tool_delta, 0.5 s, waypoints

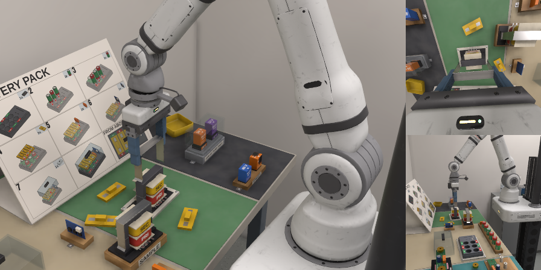R -108 670 997, 0 100 0, -51 0 -86, 84. Base. Camera 820, 1 54 84, 100 -2 0

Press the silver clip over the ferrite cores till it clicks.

R498500507501499499490 B500500500
